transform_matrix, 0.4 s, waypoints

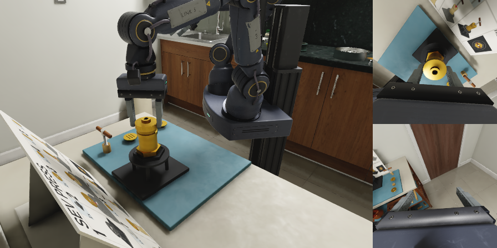R 288 -262 1081, 78 27 -57, 26 -96 -10, 110. L 439 463 962, 0 0 -100, 98 -22 0, 57. Base. Camera 413 1025 1248, -12 -87 -47, -99 14 0
right matrix: 0.575 0.258 0.776 0.288 0.069 -0.961 0.268 -0.262 0.815 -0.100 -0.571 1.081; gripper: 0.110
left matrix: 0.217 0.976 -0.002 0.439 0.976 -0.217 -0.002 0.463 -0.002 -0.002 -1.000 0.962; gripper: 0.057
base: 0.000 0.000 0.000

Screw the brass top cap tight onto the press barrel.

right matrix: 0.575 0.258 0.777 0.288 0.069 -0.961 0.268 -0.262 0.816 -0.101 -0.570 1.081
left matrix: 0.752 0.659 -0.006 0.440 0.659 -0.752 0.006 0.464 -0.001 -0.008 -1.000 0.961; gripper: 0.069
